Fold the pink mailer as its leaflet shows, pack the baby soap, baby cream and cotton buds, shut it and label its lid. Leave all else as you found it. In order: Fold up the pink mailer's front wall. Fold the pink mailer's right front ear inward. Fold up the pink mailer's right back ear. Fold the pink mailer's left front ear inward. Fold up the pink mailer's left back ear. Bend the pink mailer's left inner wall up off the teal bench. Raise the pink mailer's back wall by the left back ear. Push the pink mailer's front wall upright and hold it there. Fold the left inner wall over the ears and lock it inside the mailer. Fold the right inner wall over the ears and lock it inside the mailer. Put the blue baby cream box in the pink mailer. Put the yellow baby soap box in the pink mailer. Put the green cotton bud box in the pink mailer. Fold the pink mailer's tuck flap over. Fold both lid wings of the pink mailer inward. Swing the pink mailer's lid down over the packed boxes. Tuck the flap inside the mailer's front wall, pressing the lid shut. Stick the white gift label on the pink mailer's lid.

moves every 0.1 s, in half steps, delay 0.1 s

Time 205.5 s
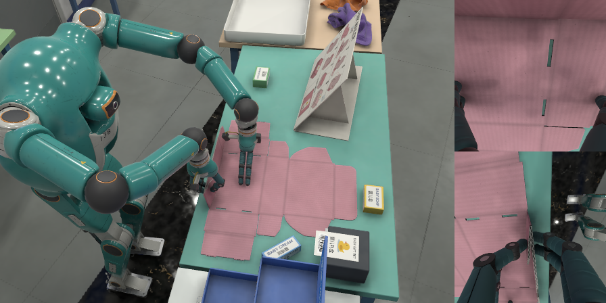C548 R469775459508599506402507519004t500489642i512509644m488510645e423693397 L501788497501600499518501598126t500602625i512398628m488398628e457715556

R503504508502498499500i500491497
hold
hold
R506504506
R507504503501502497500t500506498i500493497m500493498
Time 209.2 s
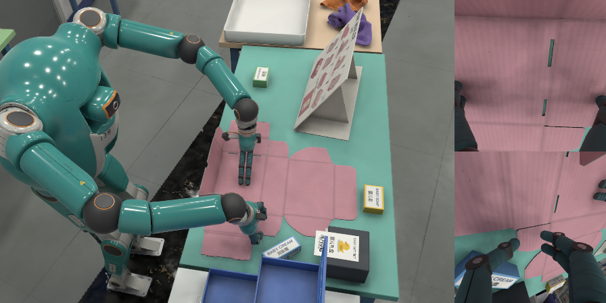C548 R507780427530589533506464593033t500475645i512524647m488525646e418708393 L501788497501600499518501598126t500603626i512398629m488398629e457715556

R504512500
R504512500
R503512498 Lt500493505
R503512498
R503502501 Lm500506505
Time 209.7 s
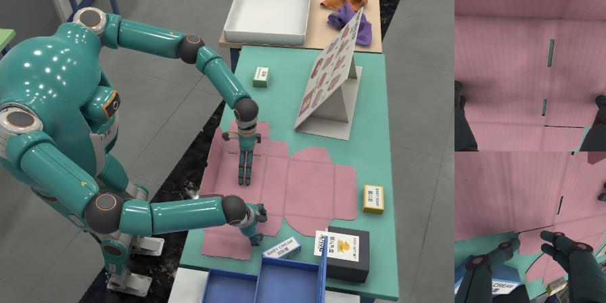C548 R507782427530589533505464593032t500475645i512524647m488525646e419709394 L501788497501600499518501598126t500602626i512398629m488398629e457715556

Rt500498501 Li500509507
R504502500
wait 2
Rt500499500
Li500510508
R504504502
R503506505
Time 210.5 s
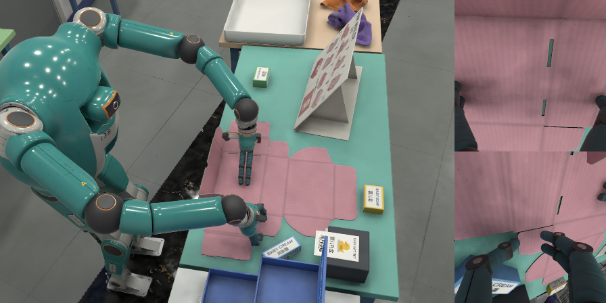C548 R507782427530589533506464593033t500474646i512524647m488525646e419709394 L501788497501600499518501598126t500602625i512397628m488397628e457715556

R504506507 Li500511508
R504506507 Lm500508506
R504506507
R504506507
R504506507
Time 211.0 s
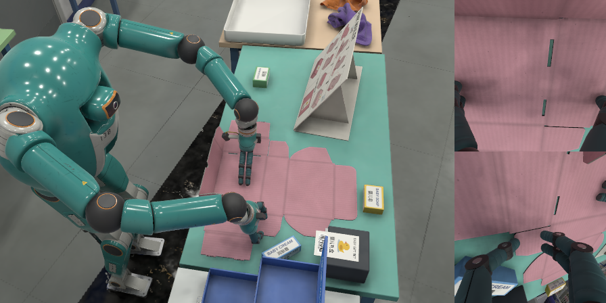C548 R507782429530590533506464593033t500474645i512524647m488525646e419709394 L501788497501600499518501598126t500602625i512398628m488398629e457715556

R504506507
Rt500501500
hold
Lt500493506
Rt500502500
Rt500503500
R504506507
R505506508 Lt500492506m500506505
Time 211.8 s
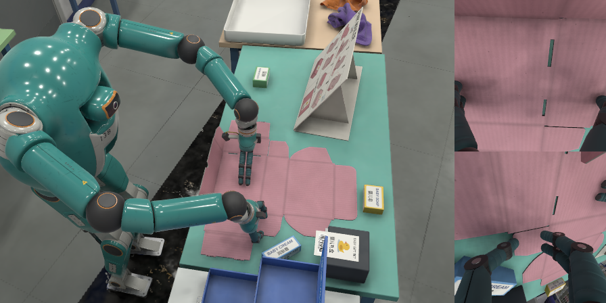C548 R507782429530590532506465593034t500473646i512524647m488525646e419709395 L501788497501600499518501598126t500603625i512398629m488398629e457715556

R505506511t500504500
R505506511
Rt500506499
hold
Rt500507499
Rt500508498
hold
Rt500509498
R505506511t500509498
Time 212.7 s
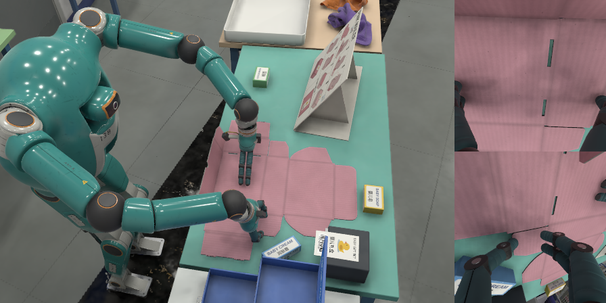C548 R507781429530590531506465594035t500472646i512524647m488525646e420709395 L501788497501600499518501598126t500602625i512398628m488397628e457715556

hold
Rt500510498
R505504511 Li500510507
R505502511t500511497
R505498511
R506492513t500512497
R507488515
R506484517t500513497
R506480520
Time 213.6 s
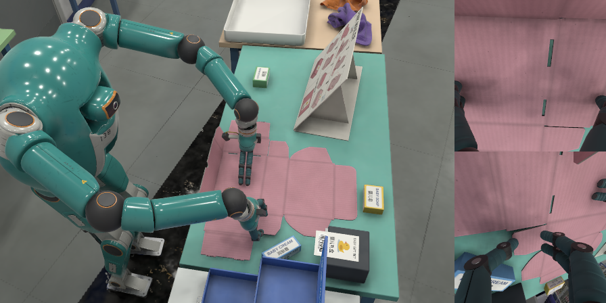C548 R507779430530590531506465594035t500472646i512524647m488525646e420708394 L501788497501600499518501598126t500602625i512398628m488398628e457715556

R507476522t500514496 Li500509507
R507476526
R508476528t500514496
R506478529t500514496 Lm500507506
R506488525 Li500510508
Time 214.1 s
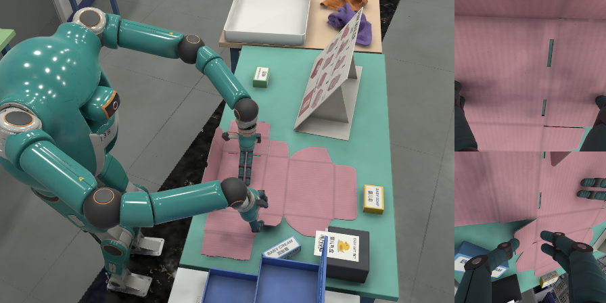C548 R508771432530590531506465594032t500475645i512524647m488525646e420704394 L501788497501600499518501598126t500602625i512397628m488397628e457715556

R504502518
Rt500506499 Lt500493506m500508506
Rt500502501
Rt500500502 Li500511509m500509507
R504504500500500500500t500498502
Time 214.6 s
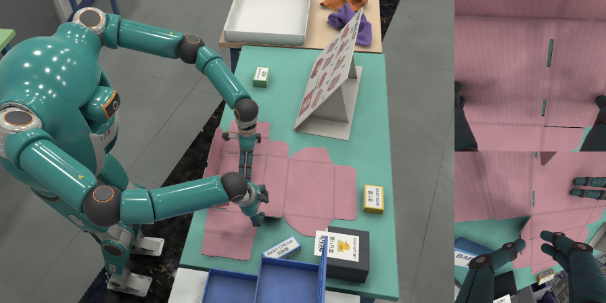C548 R508769434531590532506465593024t500483643i512524647m488525646e420702394 L501788497501600499518501598126t500602625i512397628m488397628e457715556

R503506501501500502500t500497502
R500508500504498502500t500497502 Li500512508
R497512492t500496501
R497518480504500502500 Li500512508
R497526473t500498500 Li500511508
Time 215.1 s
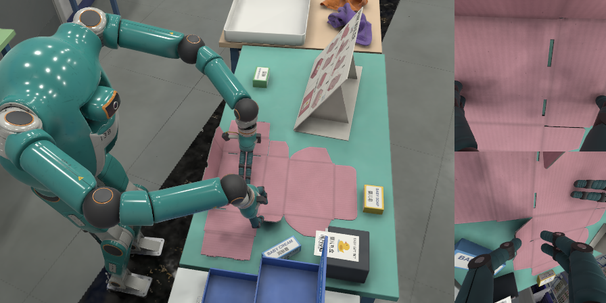C548 R507770432530590533505464593030t500477646i512524647m488525646e420703393 L501788497501600499518501598126t500602625i512398629m488398629e457715556

R498536471501500502500t500498500
R501544478 Li500510508
R502544492
R504536507
R506524517
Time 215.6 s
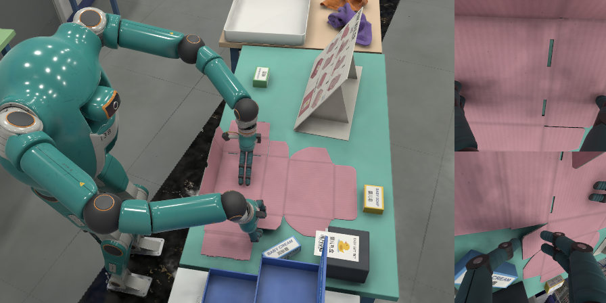C548 R506779428529590534506463593032t500475646i512524647m488525646e418708393 L501788497501600499518501598126t500602625i512397628m488398628e457715556

R508508524
R508494528501500502500 Lt500492506
R509476530507498500500
R508464528511498498500e503484501
R510464531511498498500e507484503
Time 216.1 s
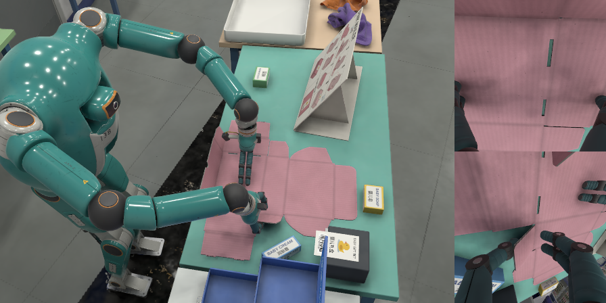C548 R508776435529588537505460592033t500474646i512524647m488525646e420709396 L501788497501600499518501598126t500602625i512397628m488397628e457715556

R514468538509498499500 Li500512509
R516482549501498502500
R523492556492502503500t500501499
R524510561485504502500 Li500512509
R521524560480506503500
